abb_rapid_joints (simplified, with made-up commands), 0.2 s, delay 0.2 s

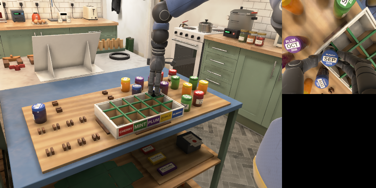R joints 40 117 -70 116 -57 7 19, 303 -803 89, 1 0 -100, 23 97 0, 39, tips 0 -31 176, 15 32 178, -15 30 178. Torso joints 711. Base. Camera 424 172 525, -5 -90 -43, -100 3 5
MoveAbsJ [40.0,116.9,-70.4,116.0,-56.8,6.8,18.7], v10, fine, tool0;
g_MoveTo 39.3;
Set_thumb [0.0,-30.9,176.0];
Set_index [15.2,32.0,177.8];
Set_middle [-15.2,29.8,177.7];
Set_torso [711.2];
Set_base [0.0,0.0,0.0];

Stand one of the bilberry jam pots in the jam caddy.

MoveAbsJ [40.0,117.1,-70.0,116.1,-57.1,7.0,18.7], v10, fine, tool0;
g_MoveTo 24.5;
Set_thumb [0.0,-9.6,168.4];
Set_index [15.2,14.9,172.9];
Set_middle [-15.2,13.8,172.6];
